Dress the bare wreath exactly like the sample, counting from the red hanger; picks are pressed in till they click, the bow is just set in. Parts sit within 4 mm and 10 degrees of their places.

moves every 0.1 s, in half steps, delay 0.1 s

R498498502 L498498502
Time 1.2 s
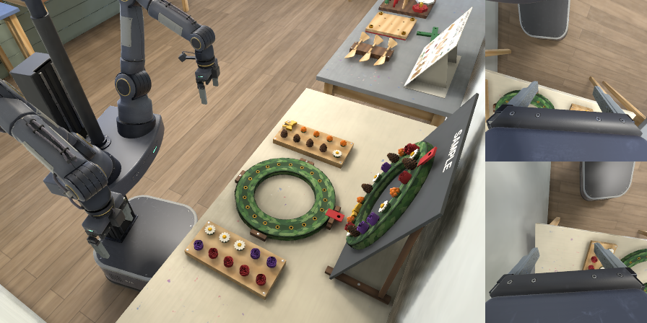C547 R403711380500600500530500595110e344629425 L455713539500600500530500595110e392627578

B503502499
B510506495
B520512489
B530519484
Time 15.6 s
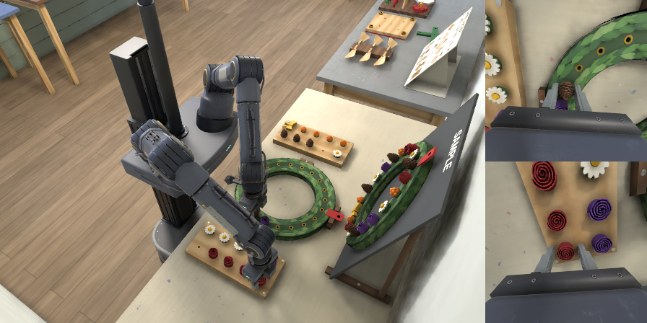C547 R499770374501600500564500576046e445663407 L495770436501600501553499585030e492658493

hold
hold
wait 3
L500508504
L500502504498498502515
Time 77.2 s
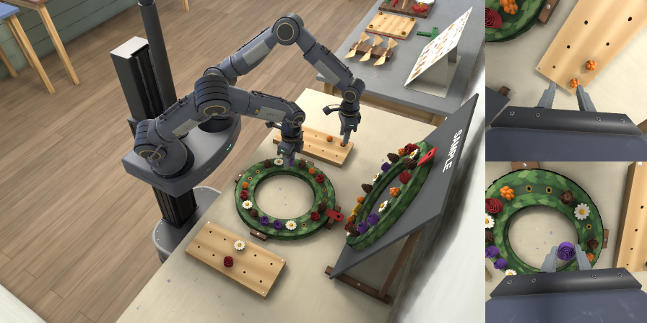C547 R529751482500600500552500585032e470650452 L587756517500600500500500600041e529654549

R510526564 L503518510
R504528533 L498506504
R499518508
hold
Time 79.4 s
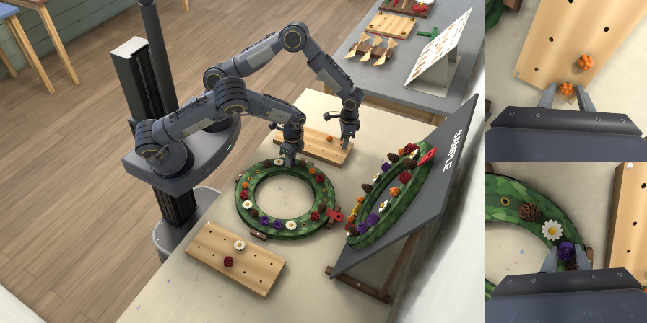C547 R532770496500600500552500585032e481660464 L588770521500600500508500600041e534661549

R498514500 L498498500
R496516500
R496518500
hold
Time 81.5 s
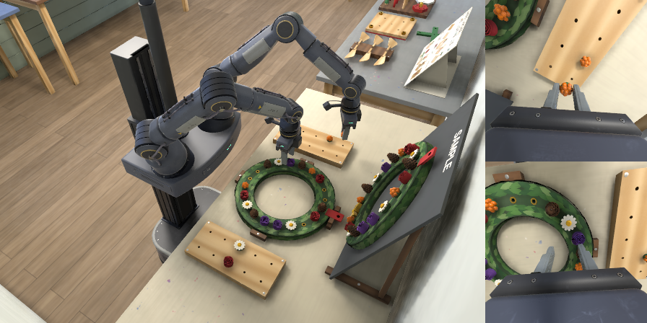C547 R527755487500600500554500584046e471650455 L585753515500600500508500600026e528652550

R442500398500512500500 L447498405
R442500398500512500500 L449500405
R444498398500514500500 L449498405
R442498396500514502500 L447498405
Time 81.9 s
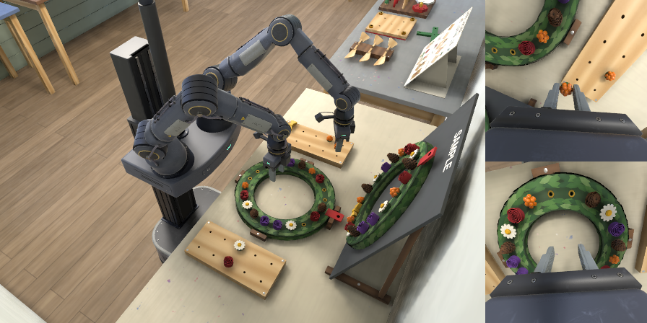C547 R515755466501600500561499579046e460644443 L575751496500600500508500600026e525651540

R442500398500512502500 L449498405
R444500400500512500500 L449500405
R446498401498512500500 L449498405
R444498400498514500500 L449498407
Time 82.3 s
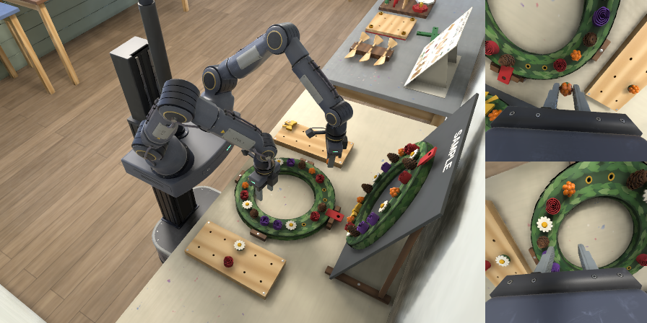C547 R503755444500600501568499573046e448640434 L564751476500600500508500600026e521652528

R444500400500514500500e448500461 L449498409
R446500401500512500500e450502462 L451500409
R444498398500512502500e454504468 L449500407
R446498401498512502500e457504473 L451498407
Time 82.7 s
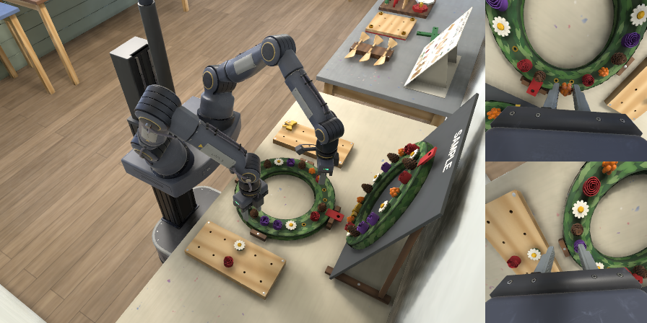C547 R492755423501600501575499567046e437640427 L554751456500600500508500600026e517656516

R444498398498514500500e461506475 L449498407
R445500403500512500500 L451500409
R447506407500514500500 L452510414
R455514420498512500500 L460520429
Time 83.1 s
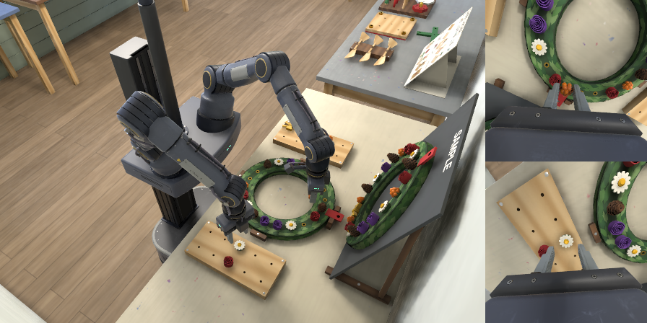C547 R480755402500600501580499560046e428640421 L543751436500600500508500600026e512663502

R469522444498510500500 L474528452
R485524474500508500500 L489526478
R495514491 L497516496
hold
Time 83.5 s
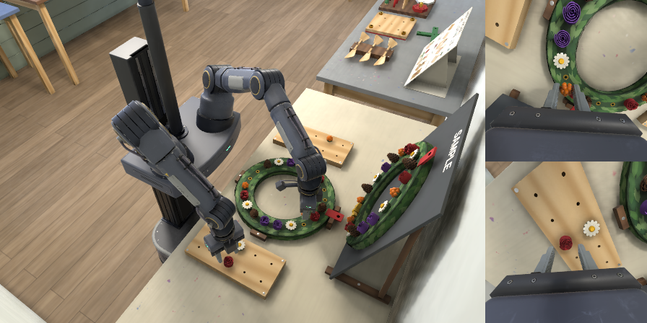C547 R473759390501600501585499553046e426643417 L537756425500600500508500600026e508672494

R498498502
hold
hold
hold
R501498506 L500500504
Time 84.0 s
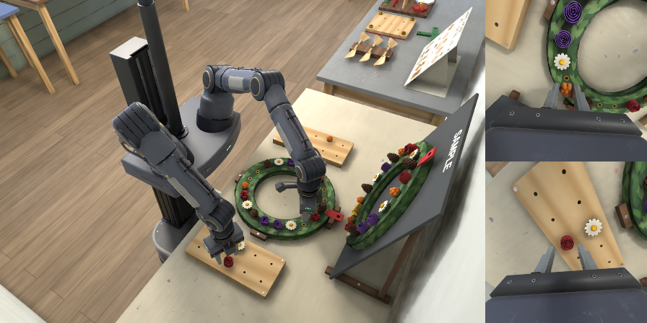C547 R473760389501600500585499553046e426644417 L537757425500600500508500600026e508672494

L501500506
hold
R500498504
hold
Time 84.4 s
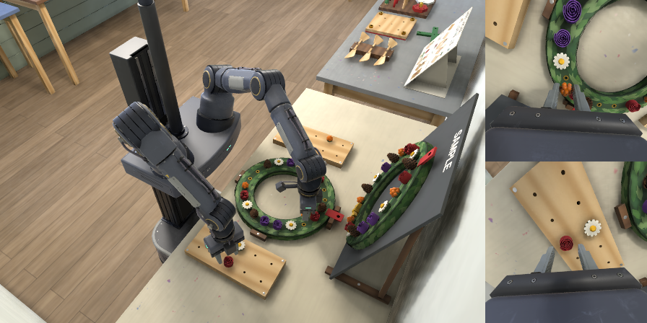C547 R473760390501600500585499553046e426644417 L537757425500600500508500600026e508672494

hold
R500516502 L500520504
R500532502 L500540504
R502542502 L500544502
R502536502 L500532502
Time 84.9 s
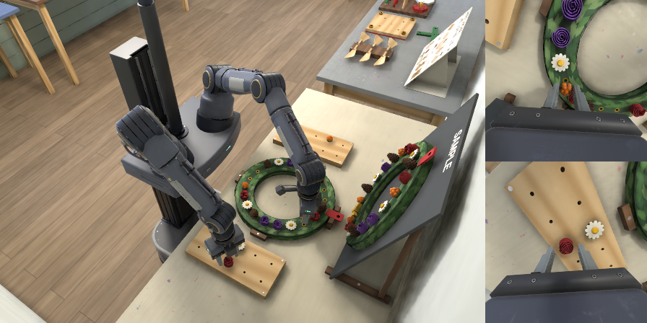C547 R473765390500600501585499553046e428645415 L537763426500600500508500600026e509674493

R500526502 L500530502
R498514502498500500474 L500530502
L500528504
L498520504
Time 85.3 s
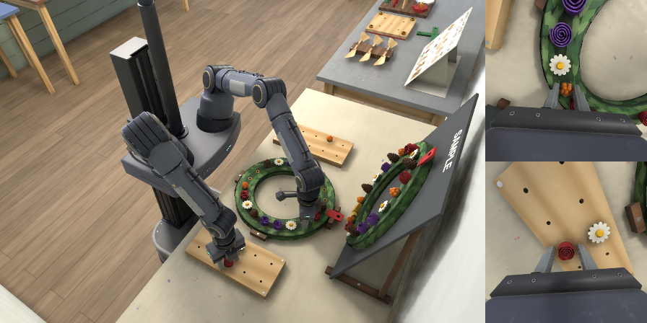C547 R473770390500600500585500553045e431648413 L538769425500600500508500600026e509678492

L500514504
L500518504
hold
L500516504
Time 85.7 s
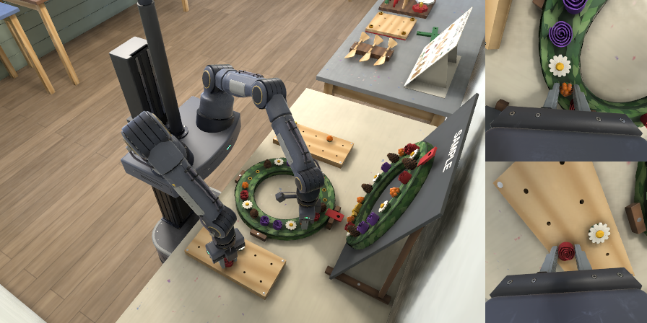C547 R473770390501600500585500553032e431648413 L538770425500600500508500600026e510679491

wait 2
L500508504
R500496502 L500502504502498500515
R500484502 L498498504
R498468504 L498498504500500500500
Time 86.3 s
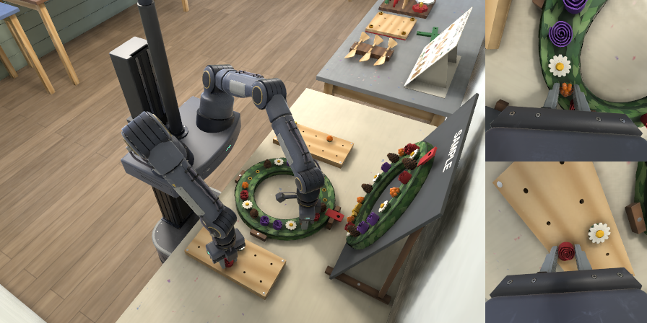C547 R473770390500600500585500553032e431649413 L538770425500600500508500600026e510679491

R498442504 L498496504
R503424506 L500492504
R523426523 L500478502
R547440544 L500462502
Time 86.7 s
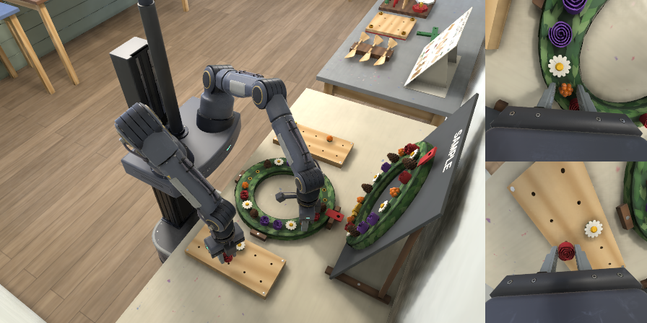C547 R473760390501600500585500553032e427643417 L537770426500600500508500600041e509678491

R565464560 L501438508
R573486565 L505426523
R578496568e550512506 L517438555500498500500e516440548
R580498570 L531466590500494500500
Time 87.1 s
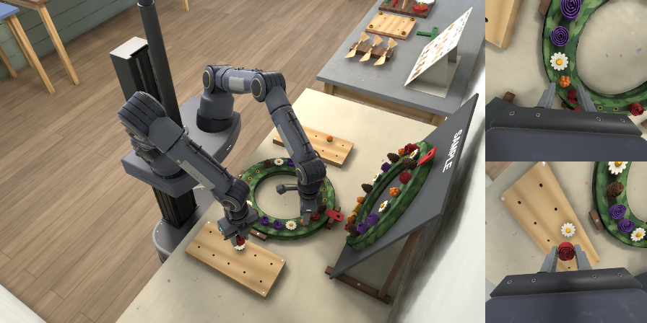C547 R485751400500600500585500553032e431640422 L538759427500600500508500600041e509672494

R576498570 L539488610500492500500
R578500570 L538494616500492500500
R574500568 L537498611500492500500
R576498570 L539498612500490500500
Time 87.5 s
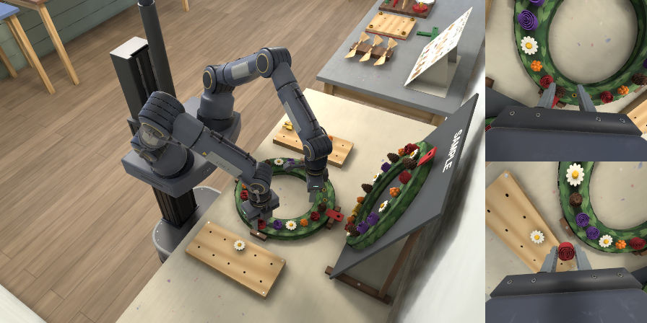C547 R502751414500600500585500553032e442643425 L545755447500600500503500600041e514658509

R578498570 L539498612502490500500
R576498568 L537498609502490500500
R578500568 L539498612500490500500
R578498570 L538498614500490500500
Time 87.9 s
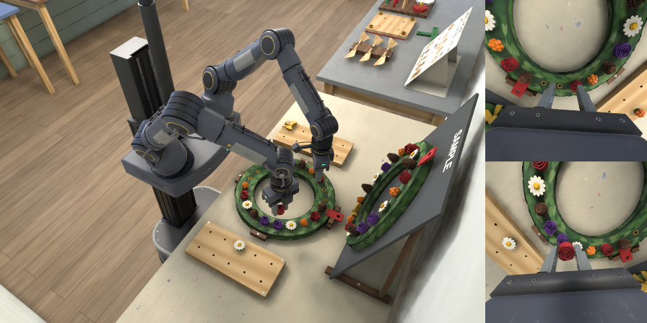C547 R518751428500600500585500553032e454647431 L554755470500600500496500600041e517651523

R576498570 L537500611500492500500
R574498568 L537500609502492500500
R575500566 L537498609502490500500
R577500566e558548537 L537498609500490500500
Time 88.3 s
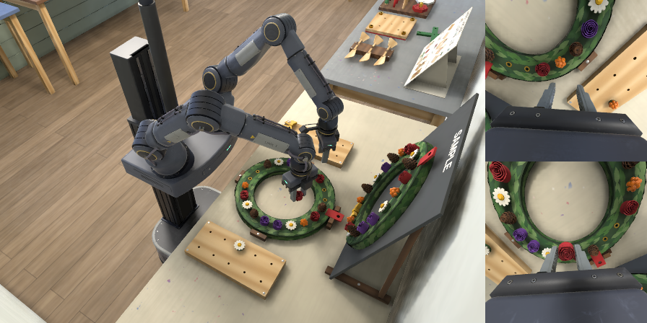C547 R535751442500600500585500553032e467652439 L562755493500600500490500599041e520647537

R575498566 L535498607500490500500
R575500566 L537500607500490500500
R569510563 L534506603502490500500
R560522554 L529516590502492500500
